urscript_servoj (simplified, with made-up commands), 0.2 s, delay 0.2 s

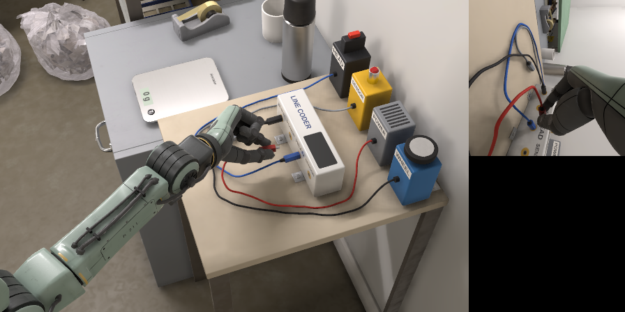R joints -51 -2 95 4 -30 -69, 459 437 74, 80 15 -59, -17 99 3, 1, tips 19 42 149, 22 70 151, 8 54 76, -14 51 68. Torso joints 754. Camera 463 -297 1029, -5 60 -80, 100 3 -4
servoj([-0.8915, -0.0423, 1.6642, 0.0675, -0.5171, -1.2098])
rq_move(253)
set_thumb([0.019, 0.042, 0.149])
set_index([0.022, 0.070, 0.151])
set_middle([0.008, 0.054, 0.076])
set_ring([-0.014, 0.051, 0.068])
set_torso([0.754])

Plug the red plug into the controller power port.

servoj([-0.8381, 0.0465, 1.5158, 0.4800, -0.5246, -1.6735])
rq_move(255)
set_thumb([0.020, 0.054, 0.146])
set_index([0.024, 0.056, 0.146])
set_middle([0.008, 0.054, 0.077])
set_ring([-0.014, 0.052, 0.068])
